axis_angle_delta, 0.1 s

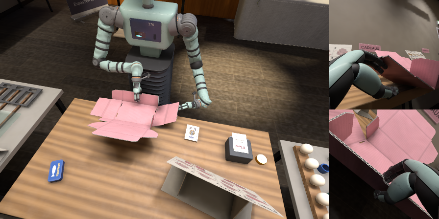R 323 -1 815, 13 14 -98, 99 1 13, 19, tips 13 25 103, 18 55 104, 4 59 105. L 353 266 827, 25 -90 -36, -71 8 -70, 44, tips 13 -11 104, 18 -68 105, 3 -68 105. Base. Camera 1068 286 1689, -62 -9 -78, -19 98 4

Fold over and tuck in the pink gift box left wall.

right position: 0.0 0.0 0.0; gripper: 1.9; thumb: 0.0 0.1 0.0; index: 0.0 0.0 0.0; middle: 0.0 -0.2 0.1
left gripper: 4.5; thumb: 0.0 0.0 0.0; index: 0.0 0.0 0.0; middle: 0.0 0.1 0.0
base: 0.0 0.0 0.0
